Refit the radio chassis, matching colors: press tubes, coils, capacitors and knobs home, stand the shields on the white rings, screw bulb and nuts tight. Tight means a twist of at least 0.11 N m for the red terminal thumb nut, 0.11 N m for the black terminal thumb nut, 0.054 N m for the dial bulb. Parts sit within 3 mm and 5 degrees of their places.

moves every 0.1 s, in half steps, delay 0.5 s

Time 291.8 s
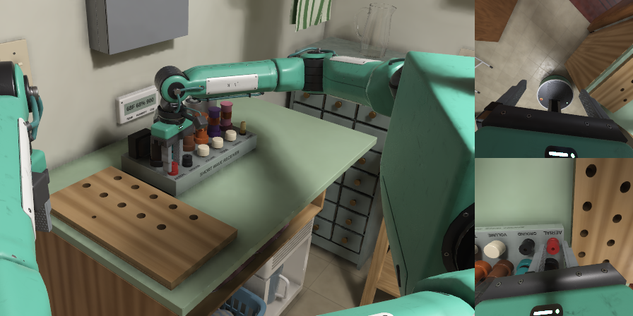C529 R466649505500600499461500408033e555591532 L436603364500600500515500599110e473565281

R502500496
hold
R502500496499508498500
R502500496499544498500
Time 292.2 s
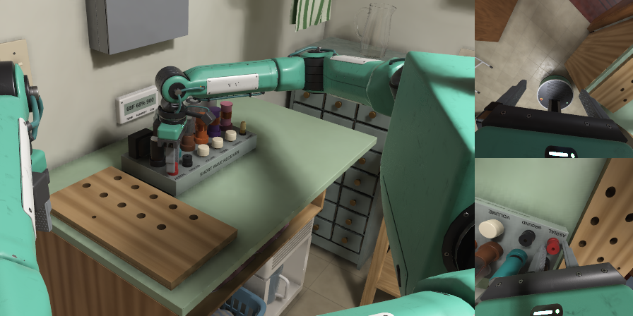C529 R466649505500600500488500401033e556591533 L436603364500600500515500599110e473565281

R502500496500584500500
R502500496500602500500
R502500496500606500500
R502500496500606500500
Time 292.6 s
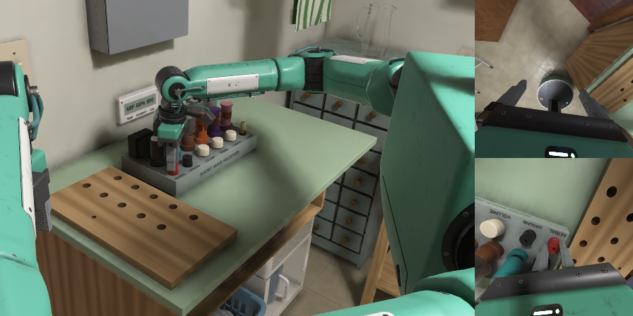C529 R466649505500600500488500401023e556591533 L436603364500600500515500599110e473565281

R502500496500606500500
R502500496500606500500
R502500496499606498500
R502500496499606498500
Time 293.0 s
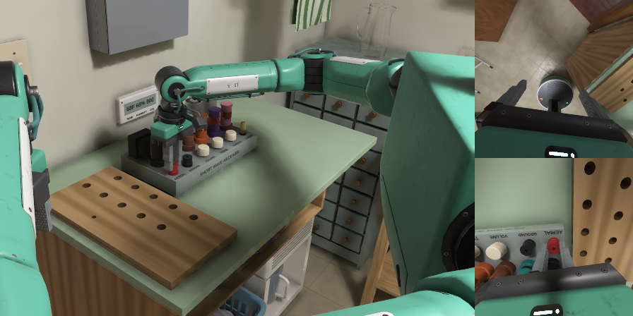C529 R466649505500600500441500419023e556592532 L436603364500600500515500599110e473565281

R502500496500606500500
R502500496499606498500e496502498
R502500496499606498500
R502498496500606500500
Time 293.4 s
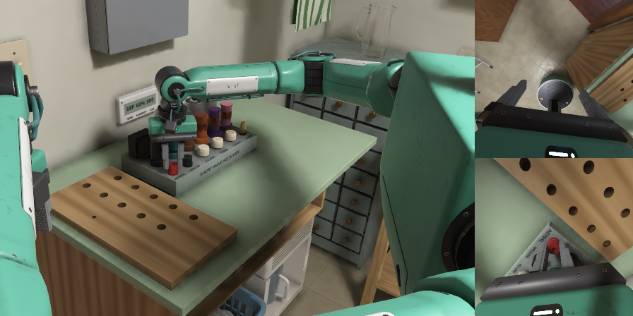C529 R466649505500600500401500485023e556593532 L436603364500600500515500599110e473565281

R502498496499606498500
R501498494499606498500
R501498494500604500500
R502498496500604500500
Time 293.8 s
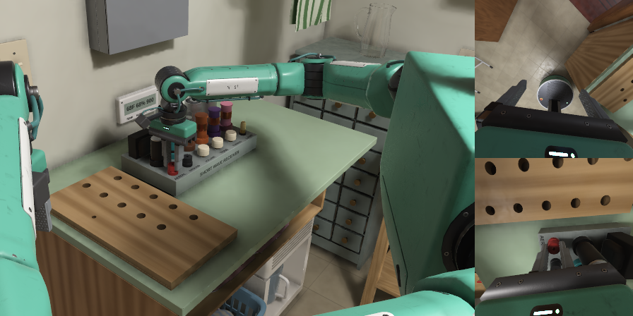C529 R466649505500600500420501560023e556594532 L436603364500600500515500599110e473565281

R502498496499606498500
R502498496499606498500
R502498496500606500500
R502498496500606500500
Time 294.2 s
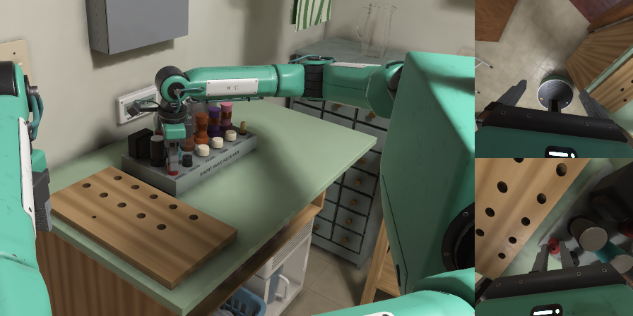C529 R466649505500600499487501599023e556596531 L436603364500600500515500599110e473565281

R502498496497604500500
R500498497500604500500
R500498497500598500500
R500498497498562501500
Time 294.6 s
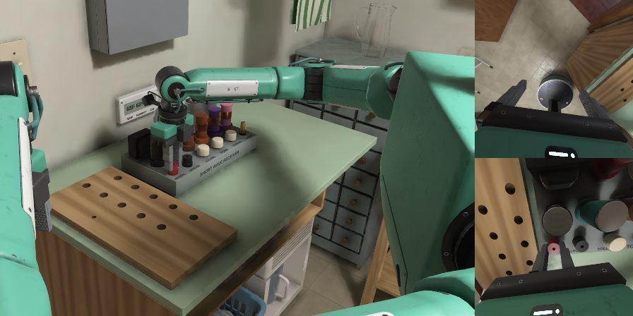C529 R466649505500600499560501580023e556598531 L436603364500600500515500599110e473565281

hold
R502498496500504500500
hold
hold
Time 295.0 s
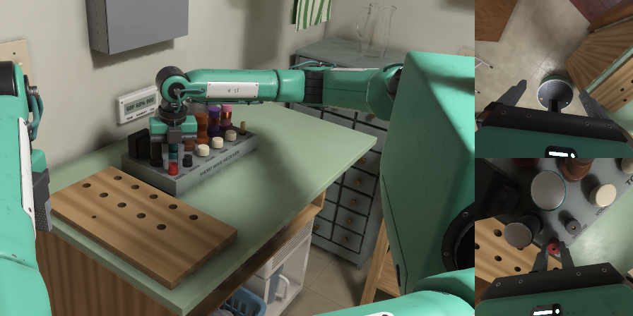C529 R466649505500600499599500513023e556600530 L436603364500600500515500599110e473565281

R500500497
R500500497500500500511
hold
hold
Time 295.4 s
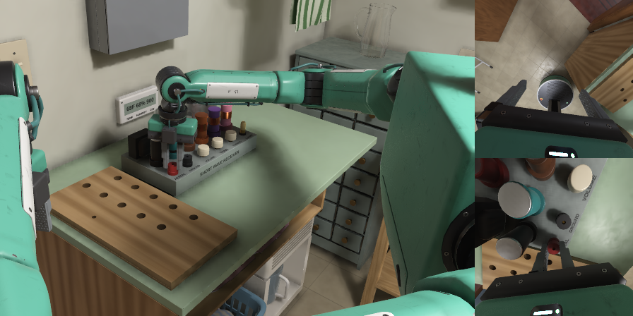C529 R466649505500600499599500486023e557601530 L436603365500600500515500599110e473565281

R503502500
R503502500
hold
hold
R502480499
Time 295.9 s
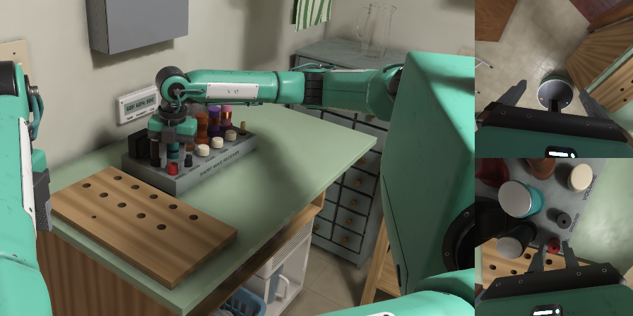C529 R466649505500600499599500486034e556601530 L436603364500600500515500599110e473565281

R502456499
R502432499
R502416499
R502406499
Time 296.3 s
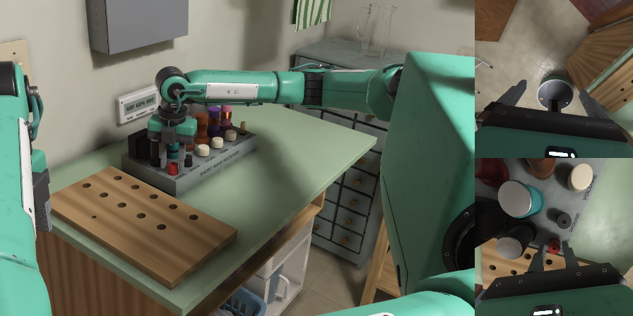C529 R466649505500600499599500486034e556601530 L436603364500600500515500599110e473565281

R502404499e484464505
R502410499e485454507
R502418499e485446507
R503432498e493448508
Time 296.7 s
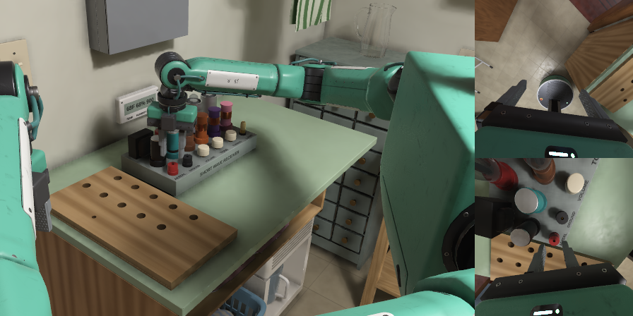C529 R466638505500600499599500486034e555598530 L436603364500600500515500599110e473565281

R504444499500500500536e494458505
R502460499e494472502
R502472499e493478501
R502486499
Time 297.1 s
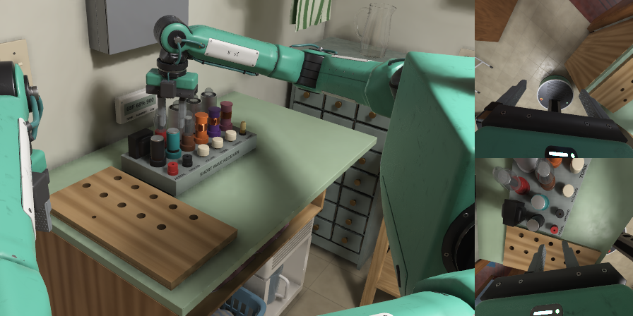C529 R466618505499600499599501486034e553590532 L436602364500600500515500599110e473565281

hold
hold
hold
hold
